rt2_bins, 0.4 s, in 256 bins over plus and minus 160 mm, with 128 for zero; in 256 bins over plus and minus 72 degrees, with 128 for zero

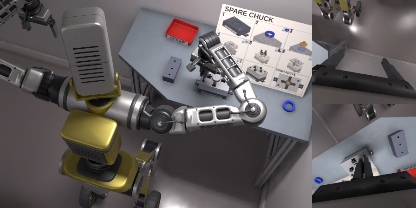R 337 -299 133, 0 0 -100, 29 96 0, 4. L 278 352 234, 0 0 -100, 0 100 0, 110. Base. Camera -487 -399 1408, 44 17 -88, 31 -95 -2

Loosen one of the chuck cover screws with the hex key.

0 129 124 127 128 128 205 255 128 128 128 128 128 128 0 128 128 128
